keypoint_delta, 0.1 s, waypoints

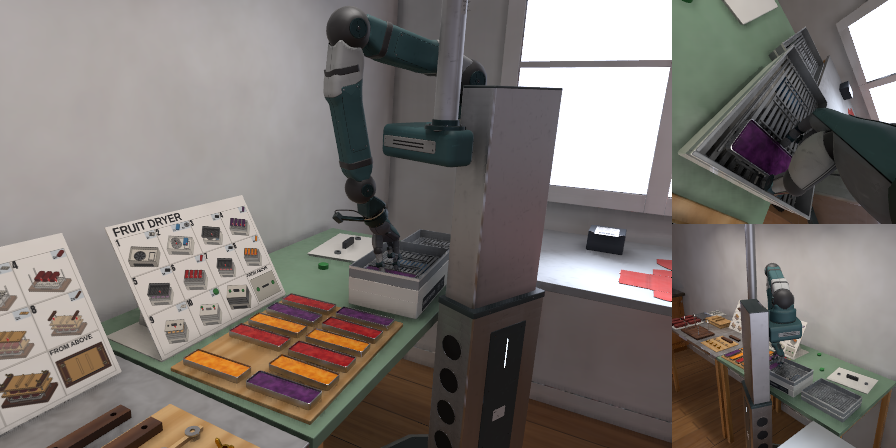R 149 440 1209, 13 95 -30, 62 16 77, 34, tips 15 12 125, 15 79 125, 6 43 67. Base. Camera 548, 1 26 97, 100 -2 0

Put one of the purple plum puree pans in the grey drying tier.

R500499500503500503497498496t500500500i500502500m500500505 B501500499
